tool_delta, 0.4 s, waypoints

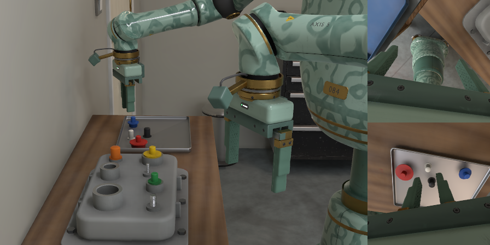R -147 425 1373, 1 100 0, -41 1 91, 28. L 113 334 753, 0 100 0, -49 0 87, 110. Base. Camera 525, 0 33 95, 100 -1 0

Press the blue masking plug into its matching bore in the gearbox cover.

R458591519500500500500 L500500500 B500500500
